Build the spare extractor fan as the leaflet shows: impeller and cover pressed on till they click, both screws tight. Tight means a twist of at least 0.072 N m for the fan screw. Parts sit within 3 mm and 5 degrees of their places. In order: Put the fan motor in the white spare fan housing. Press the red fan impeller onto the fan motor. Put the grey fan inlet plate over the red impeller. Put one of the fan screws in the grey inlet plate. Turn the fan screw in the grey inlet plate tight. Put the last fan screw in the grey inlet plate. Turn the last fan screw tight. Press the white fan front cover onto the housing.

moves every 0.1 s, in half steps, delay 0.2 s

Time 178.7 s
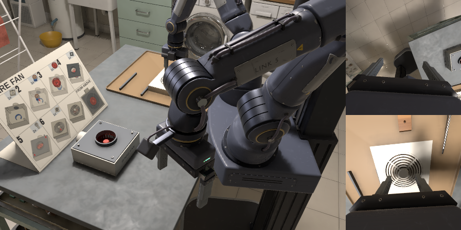C538 R509685563500600500592500461066e533555543 L511625352500600500436500577110e580541378

R502508500500500500484
R502520500
R502528500
R502528500
R502524500
R502516500
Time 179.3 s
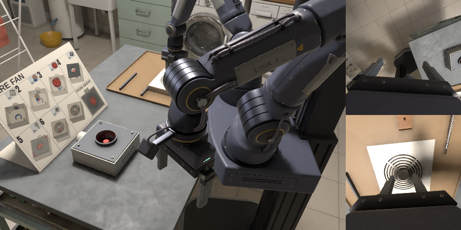C538 R509690563500600500592500461050e530557545 L511625352500600500436500577110e580541378

R502512498
R502508498
R502504500
R502502500
hold
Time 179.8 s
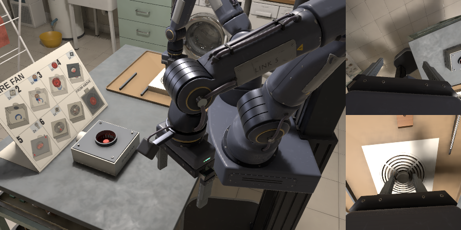C538 R509694563500600500592500461050e527561547 L511625352500600500436500577110e580541378

R502500500
R502500500502500500460
R502500500502500500460
R502498500500500500460
R502498500
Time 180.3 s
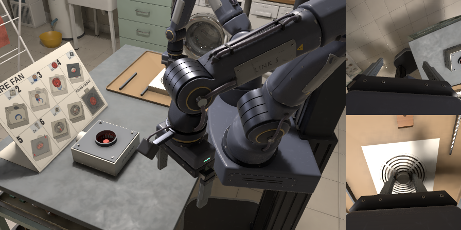C538 R509694563500600501592500461050e527561547 L511625352500600500436500577110e580541378

R502498500500500500466
hold
R502496498
R502480498
R502458500
R500428500e550452475
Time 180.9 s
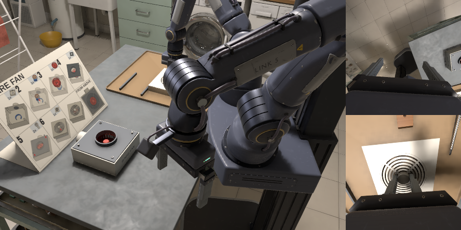C538 R509694563500600501592500461033e527560546 L511625352500600500436500577110e580541378

R500410496
R490412478
R477432454
R461464426
R449484405
